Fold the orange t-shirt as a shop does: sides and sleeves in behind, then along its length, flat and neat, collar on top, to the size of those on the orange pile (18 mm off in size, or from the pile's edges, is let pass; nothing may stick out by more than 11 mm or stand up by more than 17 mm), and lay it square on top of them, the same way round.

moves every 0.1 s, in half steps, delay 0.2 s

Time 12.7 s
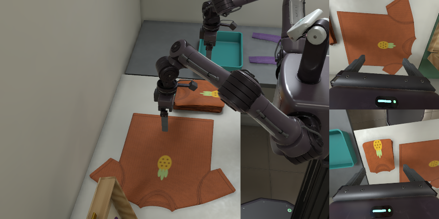C541 R544745615500600500484500401110e620668625 L500750522500600500484500401110e549671463

Re486474515 Le482478497
Re486474515 Le484478500
Re486474513 Le483480502
Re485472510 Le483480502
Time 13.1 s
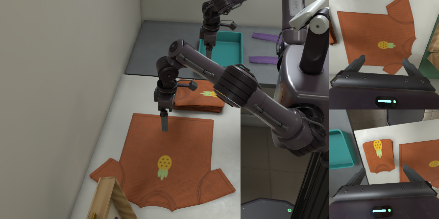C541 R544745615500600500484500401110e618663629 L500750522500600500484500401110e546666461

Re484472512 Le483480502
Re482472512 Le485478502
Re483472510 Le484478504
Re483474508 Le486482505
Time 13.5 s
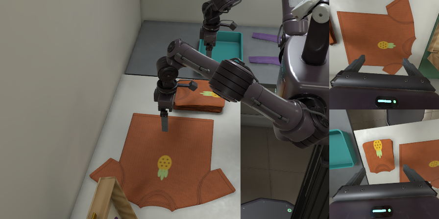C541 R544745615500600500484500401110e616657632 L500750522500600500484500401110e542661461

R503496497e484478506 Le488486505
Re486482505 L503498497e491488504
Re487484503 Le493490504
Re487486501 Le493494504
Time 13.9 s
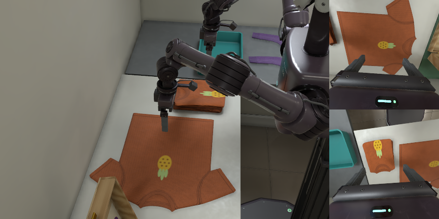C541 R544745615500600500484500401110e614651634 L500750522500600500484500401110e540656461

L502496499
hold
hold
hold
